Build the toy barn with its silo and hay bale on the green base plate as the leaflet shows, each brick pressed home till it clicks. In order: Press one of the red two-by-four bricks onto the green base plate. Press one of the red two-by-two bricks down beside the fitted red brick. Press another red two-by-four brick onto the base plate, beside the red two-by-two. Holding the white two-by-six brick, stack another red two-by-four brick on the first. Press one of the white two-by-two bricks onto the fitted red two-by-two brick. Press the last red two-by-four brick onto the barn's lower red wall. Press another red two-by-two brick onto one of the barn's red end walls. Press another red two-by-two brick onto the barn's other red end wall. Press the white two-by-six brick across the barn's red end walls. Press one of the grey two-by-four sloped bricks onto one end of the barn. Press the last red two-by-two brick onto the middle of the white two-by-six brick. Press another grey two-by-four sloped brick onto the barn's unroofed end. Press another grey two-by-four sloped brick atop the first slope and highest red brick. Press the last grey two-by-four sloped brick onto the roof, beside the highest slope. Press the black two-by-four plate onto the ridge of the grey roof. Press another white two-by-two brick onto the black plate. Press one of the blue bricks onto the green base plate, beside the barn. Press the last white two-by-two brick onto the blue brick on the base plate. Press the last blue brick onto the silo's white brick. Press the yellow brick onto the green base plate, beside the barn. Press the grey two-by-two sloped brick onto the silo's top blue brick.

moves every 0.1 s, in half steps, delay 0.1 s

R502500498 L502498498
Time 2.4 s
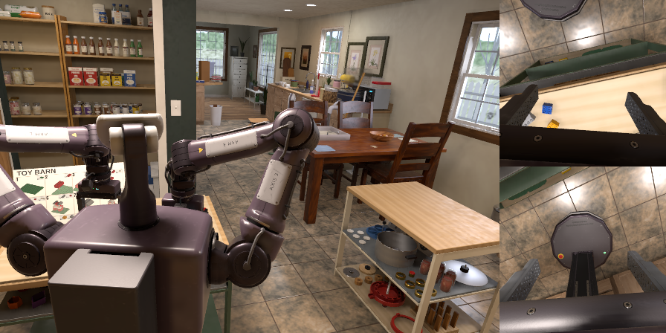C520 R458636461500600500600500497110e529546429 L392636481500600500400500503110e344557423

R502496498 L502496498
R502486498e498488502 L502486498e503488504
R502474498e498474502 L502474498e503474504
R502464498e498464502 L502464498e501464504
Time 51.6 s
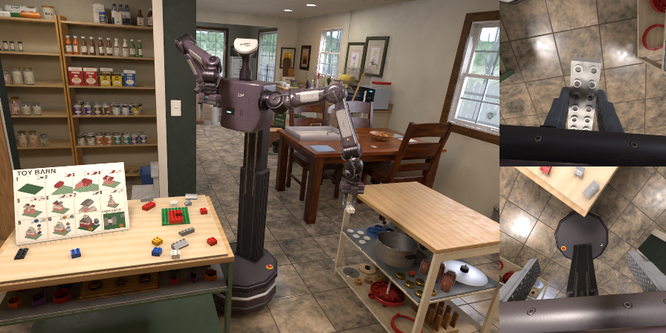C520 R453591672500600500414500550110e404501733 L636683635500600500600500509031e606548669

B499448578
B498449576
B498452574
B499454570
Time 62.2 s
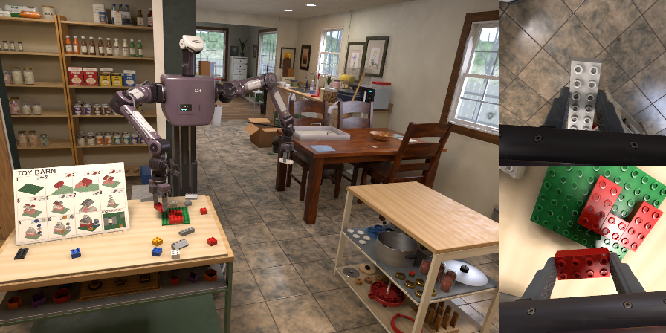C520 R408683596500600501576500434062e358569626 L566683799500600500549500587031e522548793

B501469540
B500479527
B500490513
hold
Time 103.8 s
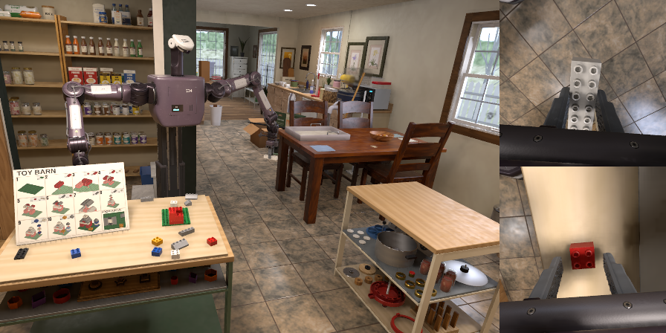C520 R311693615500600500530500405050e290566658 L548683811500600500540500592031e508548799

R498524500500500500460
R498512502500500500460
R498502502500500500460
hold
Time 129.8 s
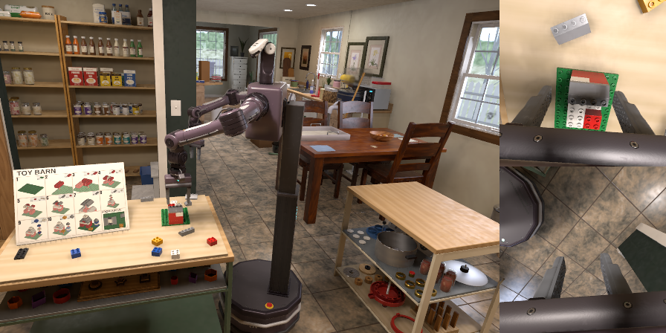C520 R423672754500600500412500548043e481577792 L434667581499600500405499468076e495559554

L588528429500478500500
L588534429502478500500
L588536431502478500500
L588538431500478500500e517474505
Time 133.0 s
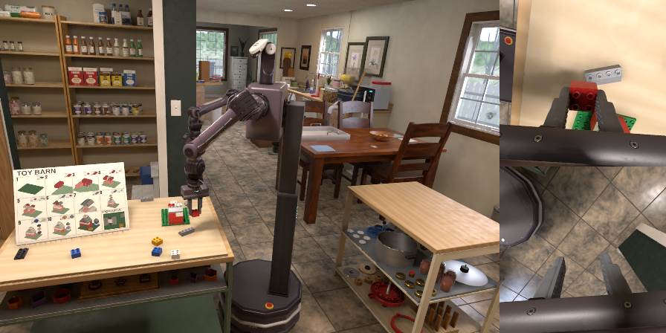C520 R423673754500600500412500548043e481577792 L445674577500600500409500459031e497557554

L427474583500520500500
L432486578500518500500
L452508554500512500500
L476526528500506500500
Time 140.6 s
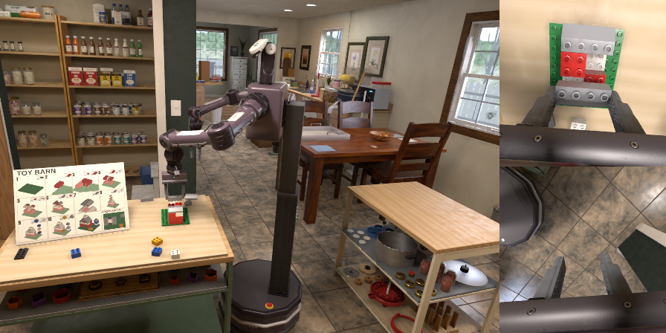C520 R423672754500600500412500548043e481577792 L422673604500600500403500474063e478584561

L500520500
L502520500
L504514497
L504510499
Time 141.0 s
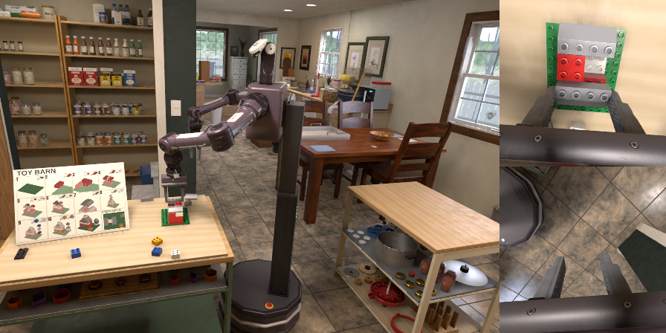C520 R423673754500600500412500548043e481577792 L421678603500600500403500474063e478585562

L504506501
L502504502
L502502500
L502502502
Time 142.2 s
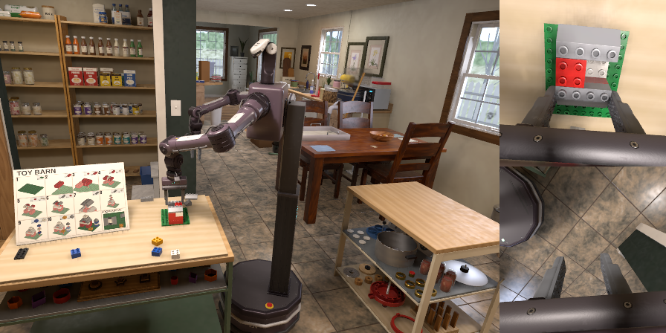C520 R423672754500600500412500548043e480577792 L421680603500600500403500474063e478587563

L504512501
L504502501500500500514
L504500501
hold
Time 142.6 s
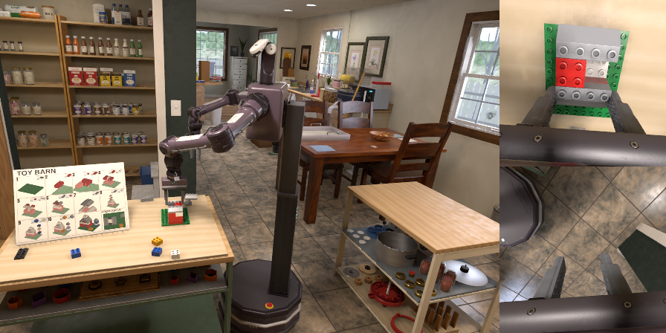C520 R423673754500600500412500548043e481577792 L421680603500600500403500474063e478587562

hold
hold
hold
L502494502
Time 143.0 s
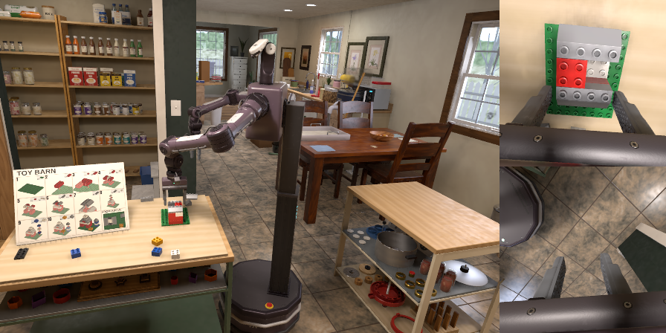C520 R423672754500600500412500548043e481577792 L422680603500600500403500474077e478587562

L502470502
L504448510
L512452549500504500500e481498509
L521474590500508500505e458508525
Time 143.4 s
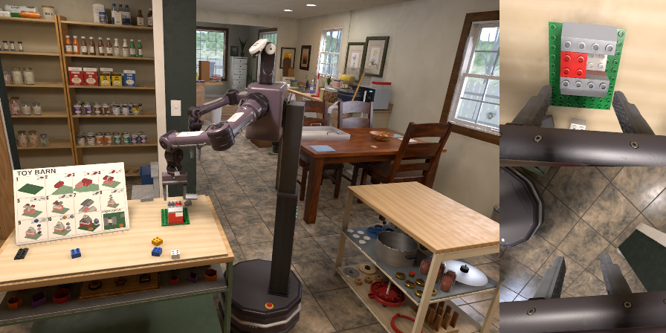C520 R423672754500600500412500548043e481577792 L423672608500600500403500475077e477584562

L522504612500510500500e440516540
L523528618500510498500e432522552
L526538619500510498500e425518563
L525540617500510500500e425514571
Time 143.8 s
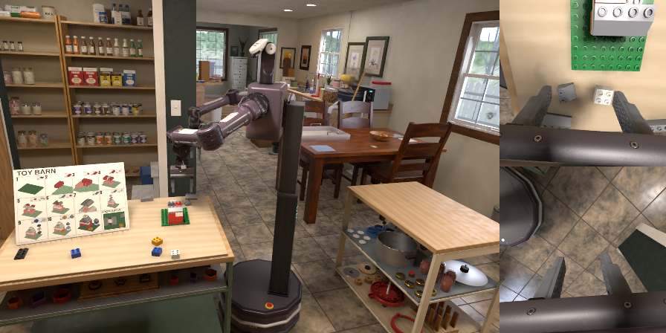C520 R423673754500600500412500548043e481577792 L427677633501600500401500483082e463588573

L524542612500510502500e434524578
L523542602500510500500e442524580
L519540576500508500500e460518563
L511534545
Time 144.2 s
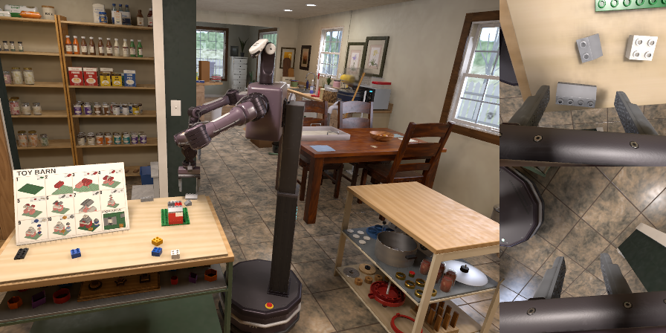C520 R423672754500600500412500548043e481577792 L431686655500600499400500490082e451592589

L507520519
hold
hold
hold
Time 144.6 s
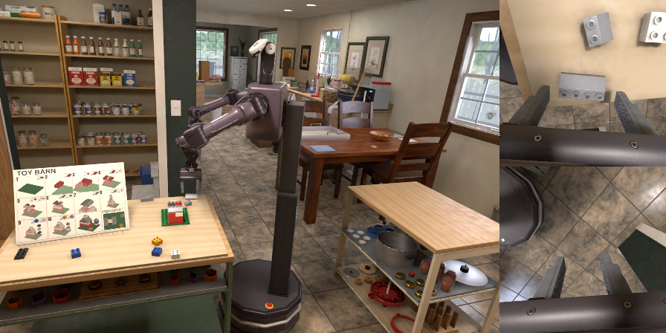C520 R423672754500600500412500548043e481577792 L432689657500600499400500490082e450594591

hold
hold
hold
L502500498
hold
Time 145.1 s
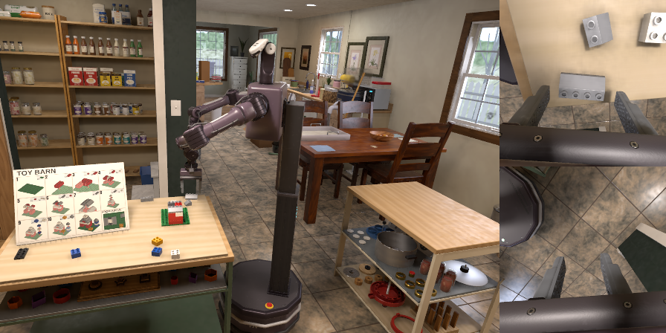C520 R423673754500600500412500548043e481577792 L432689657500600500400500490082e450594591

hold
hold
L504514499
L504528499
L504530499
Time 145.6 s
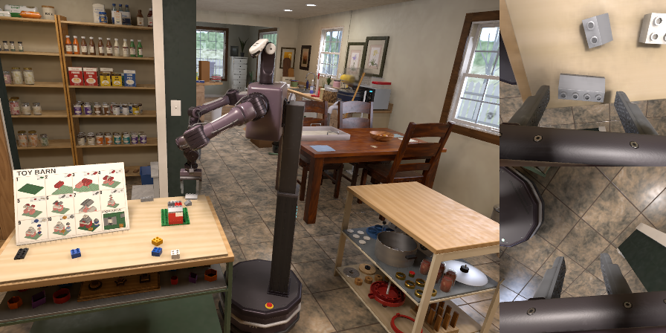C520 R423673754500600500412500548043e481577792 L432692657500600499400500490082e451595591

L502524500502500500460
L502512498500500500460
L502502500500500502460
hold
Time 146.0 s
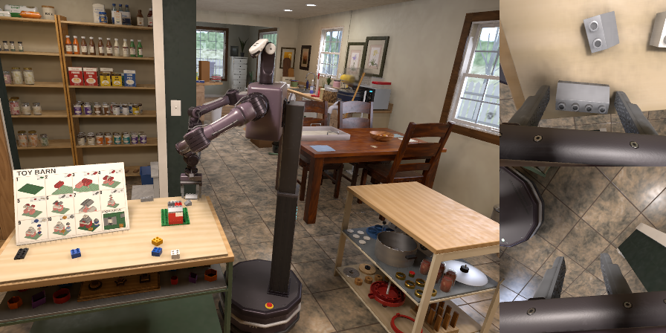C520 R423673754500600500412500548043e481577792 L432696657500600500400500490075e451597592

L502498500500500500460
L502498498500500500490
L502494500500500500490
L502472498500500500490
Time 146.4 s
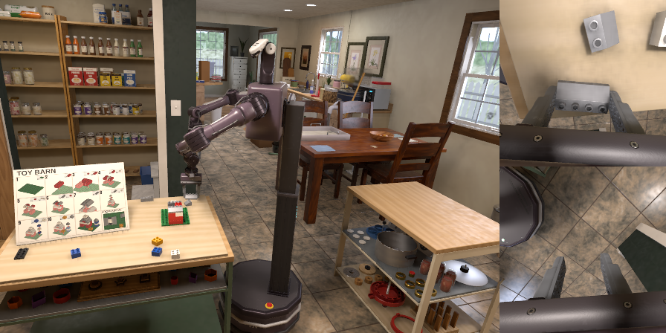C520 R423673754500600500412500548043e481577792 L432696657500600500400500490063e451597592

L500448490
L496440454500496500500
L492440416500494500500
L489446394500492500500
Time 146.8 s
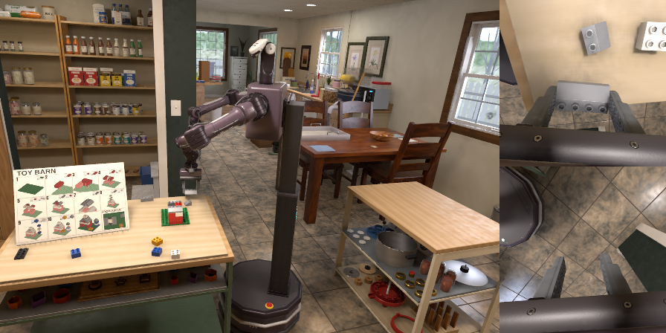C520 R423673755500600500412500548043e481577792 L431685650499600500401499488063e455590582

L491456384500492498500
L489458384500492500500
L487460387500492500500
L487462387500492500500
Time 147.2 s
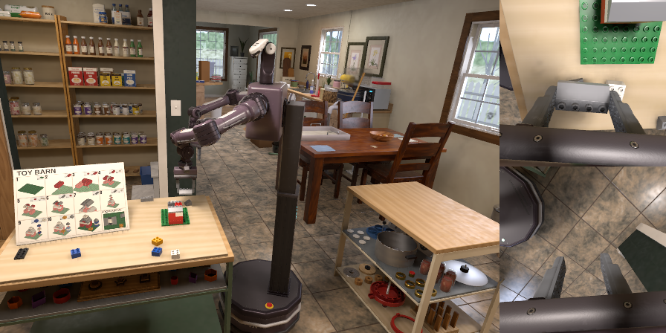C520 R423672754500600500412500548043e481577792 L429675625500600500402500482063e469579565

L487462385500492500500
L489470386500492500500
L491484394498492500500
L494508426498494500500
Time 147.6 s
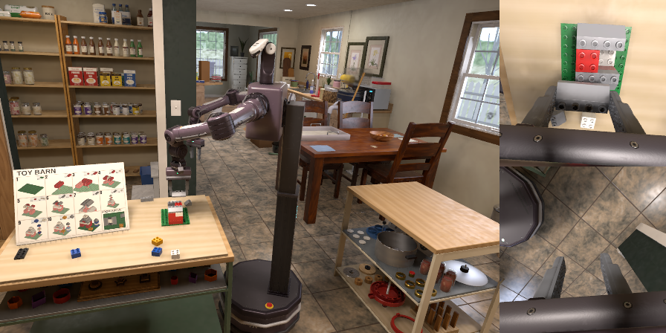C520 R423672754500600500412500548043e481577792 L425668599500600500403500476063e482572558

L498526464
L500520488
hold
L504498501
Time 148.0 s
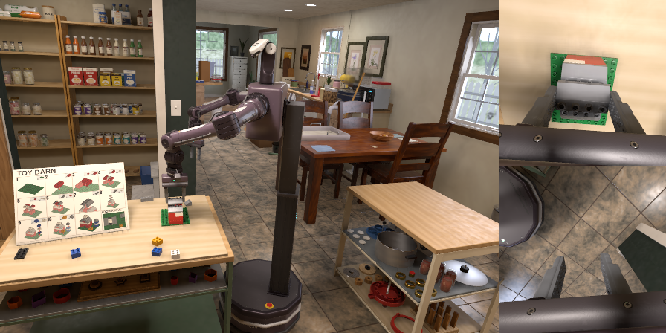C520 R423673754500600500412500548043e481577792 L424672591500600500403500475063e483572557

hold
hold
hold
L500504502
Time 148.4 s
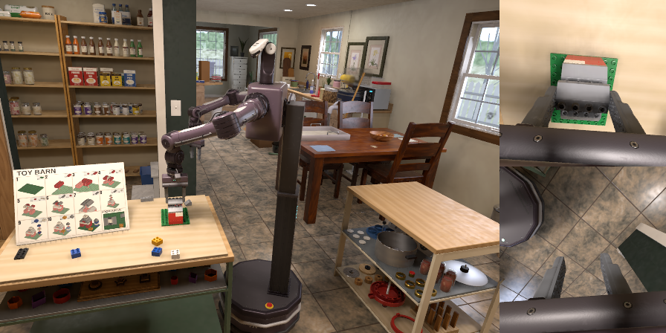C520 R423672754500600500412500548043e481577792 L425672591500600500403500475063e484572557

L499508504
L501508504
L502504502500500500500
L502502502
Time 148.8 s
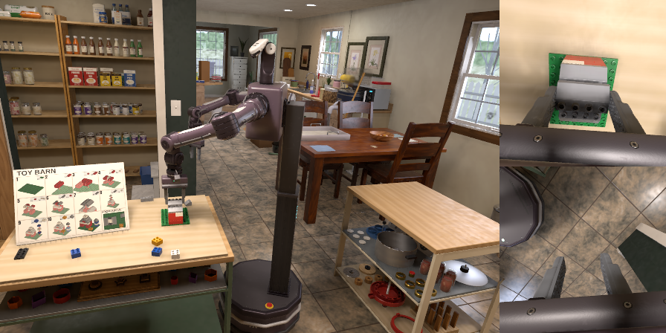C520 R423673754500600500412500548043e481577792 L424674591500600500403500475063e483573558

L502502502
L502504502
L502506502
L502510502
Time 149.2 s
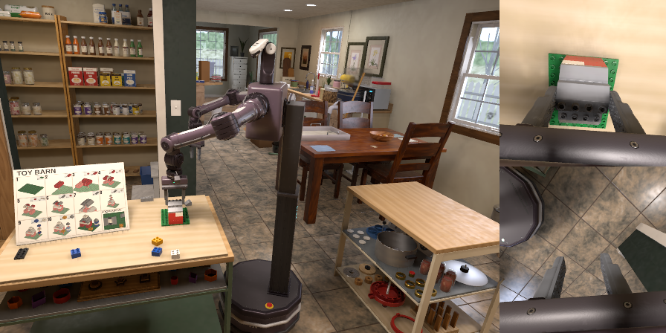C520 R423672754500600500412500548043e481577792 L424674591500600500403500474063e482573558

L502516502
L502520502
L502522502
L502520502
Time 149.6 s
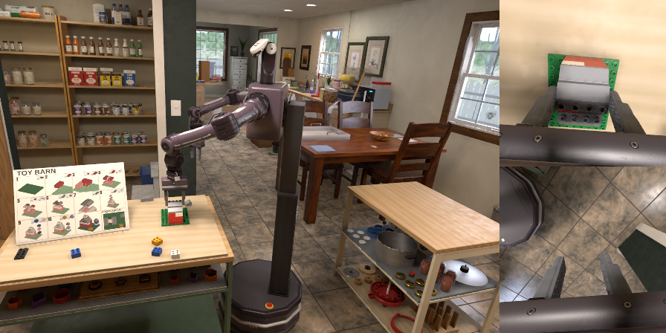C520 R423672754500600500412500548043e481577792 L424675591500600500403500474063e482573558

hold
hold
L502510502
L502502502500500500514
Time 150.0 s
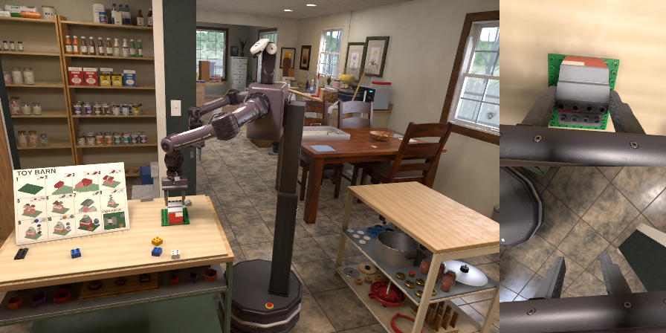C520 R423673754500600500412500548043e480577792 L424675591500600500403500474063e482573558

hold
L504500501
hold
hold
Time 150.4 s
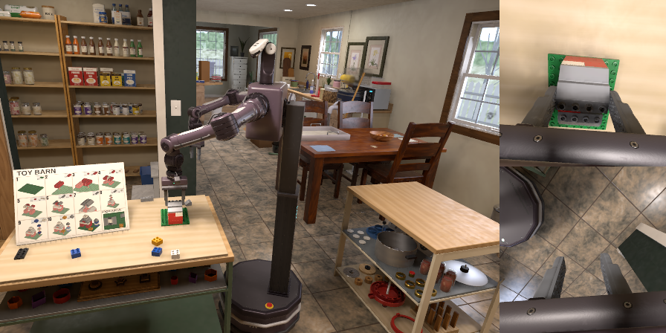C520 R423673754500600500412500548043e481577792 L424675591500600500403500474075e482573558

hold
L502494502
L500470502
L495446509
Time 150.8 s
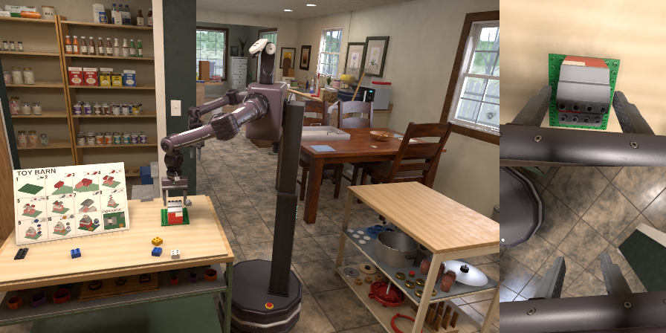C520 R423672754500600500412500548043e481577792 L424673592500600500403500475077e482573558

L468452540500498500500e462504516
L437474573500496500505e421522539
L420504590500494500500e400532559
L416530595500494500500e399538573
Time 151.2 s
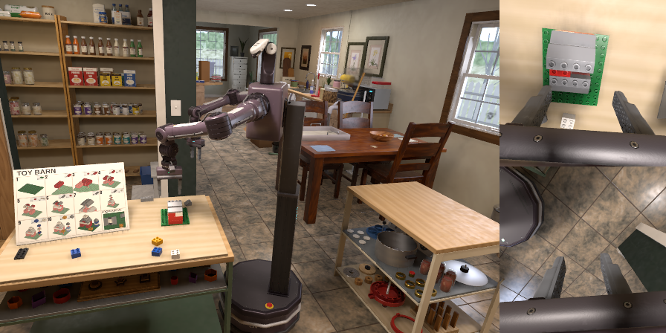C520 R423672754500600500412500548043e481577792 L412667605500600500404500472077e469576565

L418538595500496500500e401536587
L422538594500496500500
L424538592500494502500
L424540592498494502500
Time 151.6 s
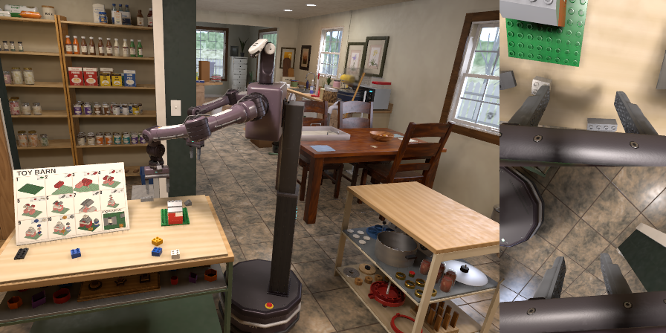C520 R423672754500600500412500548043e481577792 L393677625501600500405501468082e450583585

L426542589498496502500
L430542582500496502500e444516643
L447540561e463512630
L464532538500498502500
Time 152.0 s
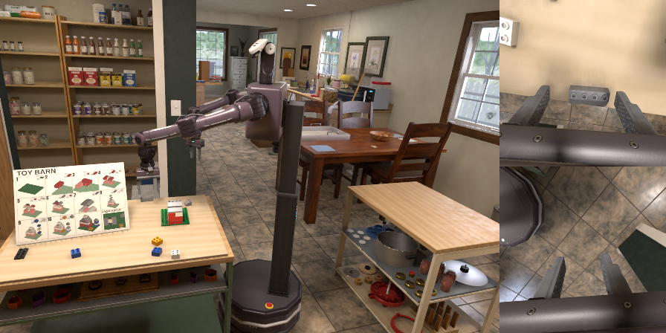C520 R423673754500600500412500548043e481577792 L378686643501600500406501465082e439587613

L488522514
L500506500
hold
hold
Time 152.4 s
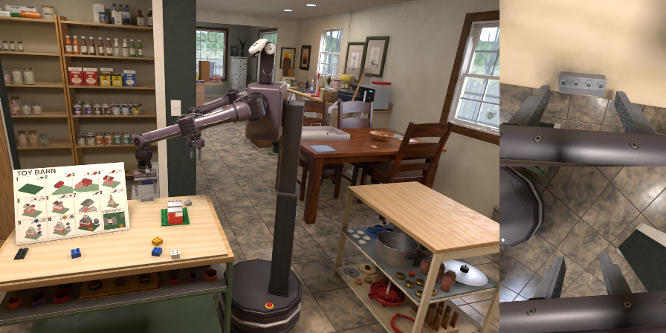C520 R423672754500600500412500548043e481577792 L375689645500600500407500464082e438589620

hold
hold
L506498501
L510496500
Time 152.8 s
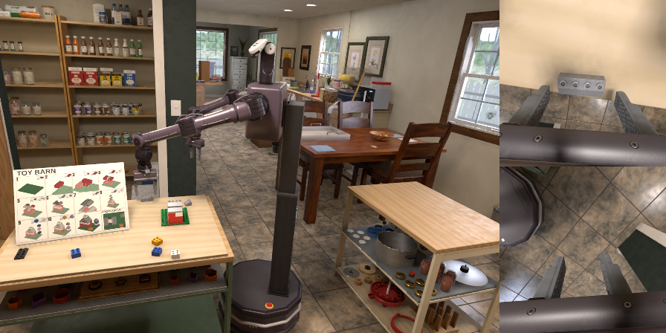C520 R423673754500600500412500548043e481577792 L375689645500600500407500465082e438589620

hold
hold
hold
hold
